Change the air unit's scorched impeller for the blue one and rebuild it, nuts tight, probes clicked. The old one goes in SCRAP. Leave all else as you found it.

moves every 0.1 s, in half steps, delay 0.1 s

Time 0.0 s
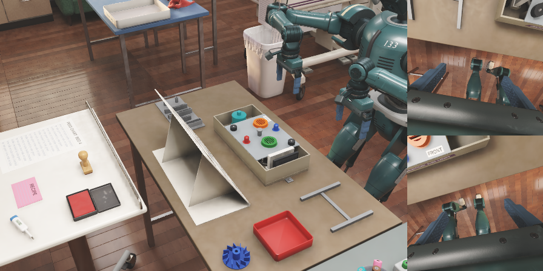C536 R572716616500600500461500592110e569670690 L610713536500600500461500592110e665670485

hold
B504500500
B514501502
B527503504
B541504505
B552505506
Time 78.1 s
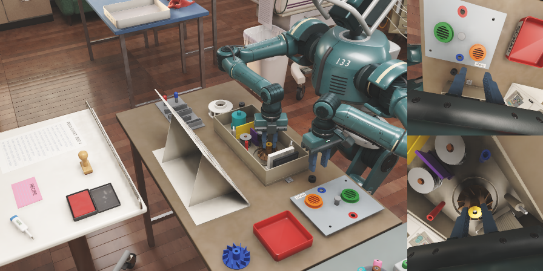C536 R546740550500600500600500508023e514684618 L574717493499600500410499456034e637678454

R499500501500378500500
R499500501501378501500
R497500500500376500500
R497502500500378500500
R497502500501378501500
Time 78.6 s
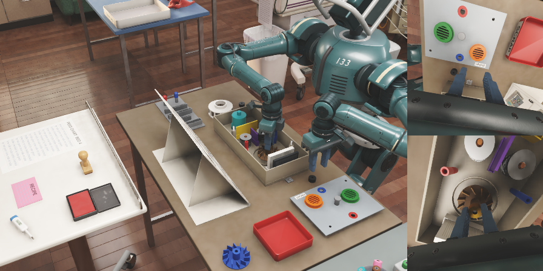C536 R546740550500600500536500593023e514681618 L574717493499600500410499456034e637678454

R499502499501376501500
R499502499500376500500
R499502499500376500500
R499500499500378500500
R499498499500378500500
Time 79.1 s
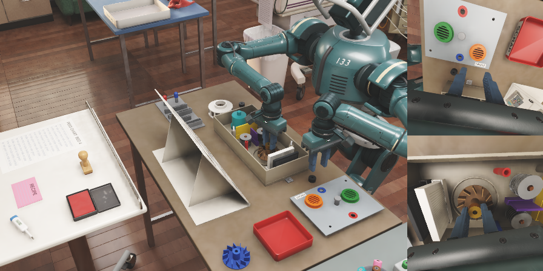C536 R546740550500600500431500573023e514680618 L574717493499600500410499456034e637678454

R499496499500386500500
R499496499499426501500
R499498499499472501500
hold
hold
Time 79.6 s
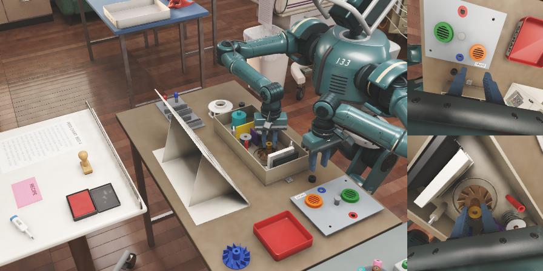C536 R546739550500600500400500504023e514679618 L574717493499600500410499456034e637678454

R500478500500506500500 L487504523
R497456506500512500500 L473510551
R485446532500518500500 L460516580
R468450562500522500500 L451518599
R456464587500524500500e489478601 L446518607
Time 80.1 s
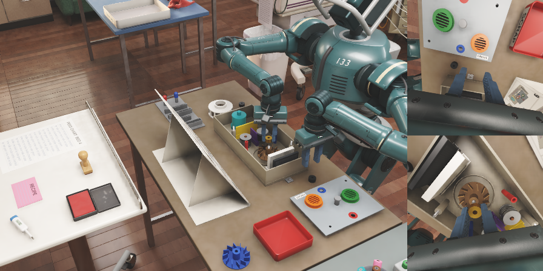C536 R545732553500600500401500511023e513675621 L569719502499600500410500456034e626679455

R451482599500524500500e497484613 L445518609
R449492604501526499500 L446518607500500500500
R447494606501526499500 L444520606
R447494606501524501500 L444518606
R447494606501524501500 L448518602e410502578
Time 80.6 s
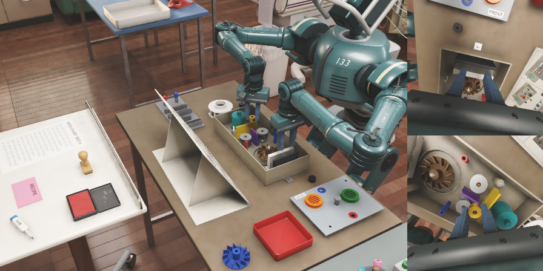C536 R532726578501600499406501534023e514672651 L555724531500600499410500456034e594682468

R448492602500524500500 L460514580e436498561
R452494594501524499500 L473510557
R464496575501520499500 L486506528
R474496552501514501500 L495500509
R486498528
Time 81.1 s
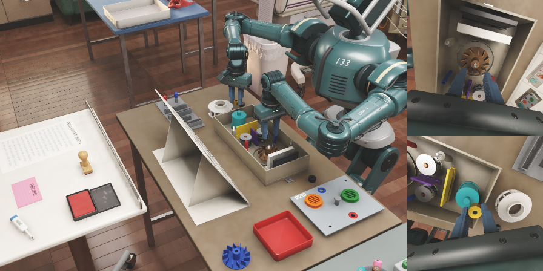C536 R520725604501600499415501553023e525673679 L546728550500600499410500456034e579682483

hold
hold
hold
L500520500
L500540500
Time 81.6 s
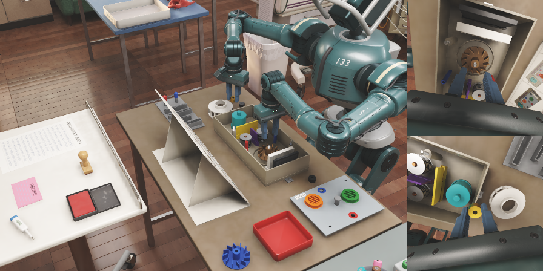C536 R518725608500600500417500555023e528673682 L546727550500600500410500456034e579682483

L500554497
L499556499
L500550500
L501540501
L500524500
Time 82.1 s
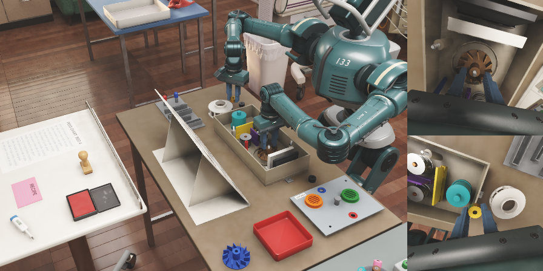C536 R518725607500600500417500555023e528673682 L545740550500600500410500456034e580689483

hold
L500500500
L500500500500500500466
hold
L500500500
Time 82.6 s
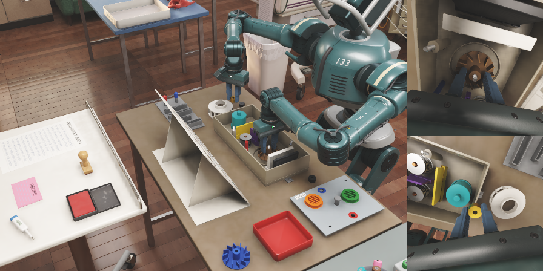C536 R518725607500600500417500555023e528673682 L545743550500600500410500456032e580690483

hold
hold
hold
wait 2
L500478500
L500454500
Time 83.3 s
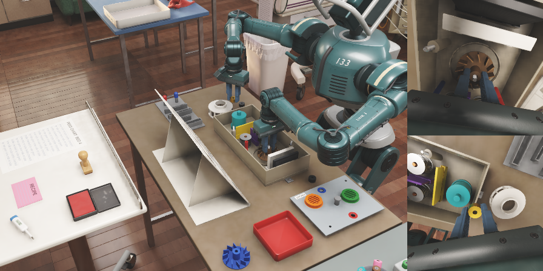C536 R518725607500600500417500555023e528673682 L545743550500600500410500456021e580690483

L500442500
L500438497
L499430486
L500428467
L498444434
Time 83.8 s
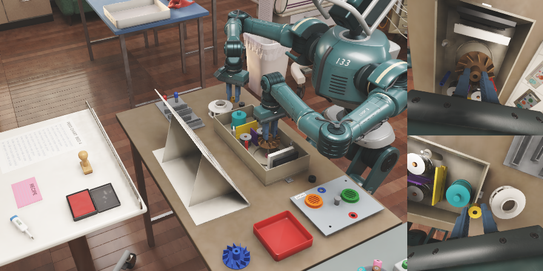C536 R518725607500600500417500555023e528673682 L545726548500600500410500456021e579683482

L498466404
L497488384
L498504380
L497512381
L495514380
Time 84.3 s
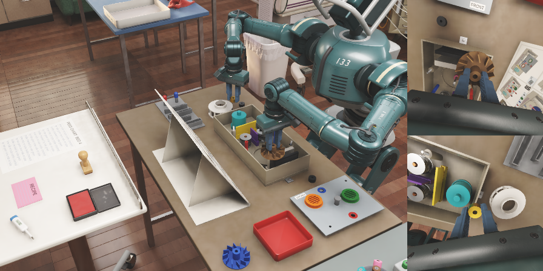C536 R518725607500600500417500555023e528673682 L545721521500600500410500456021e594679469

L495514380
L498514380
L498514380500500500500
L497514381
L495514380
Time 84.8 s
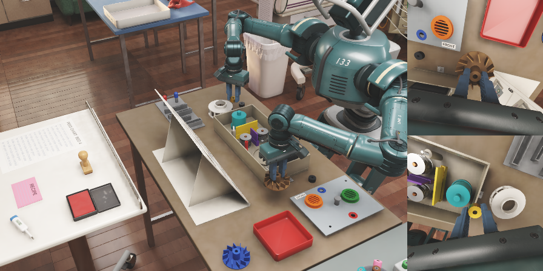C536 R518725607500600500417500555023e528673682 L544725489500600501410500456021e611681459

L495516380
L497528387
L498540401
L498546434
L498544466
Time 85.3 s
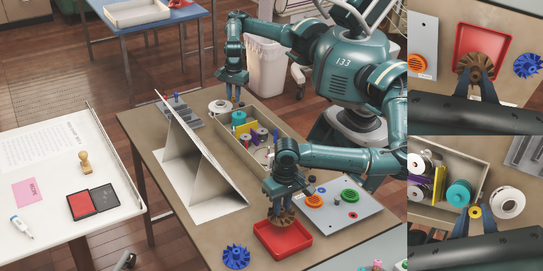C536 R518725607500600500417500555023e528673682 L543732459500600500410500456021e617683457

L499528489
L499510499
hold
hold
hold
